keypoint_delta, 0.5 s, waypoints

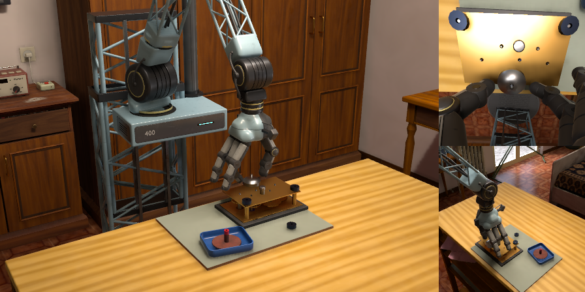R 82 601 1388, 0 100 0, -86 0 -50, 55, tips 0 -39 176, 30 100 175, 0 39 178, -30 100 175. Camera 699, 0 35 94, 100 1 0

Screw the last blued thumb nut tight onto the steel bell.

R501491500503500503496500496t500498500i500524483m500501500r500522485
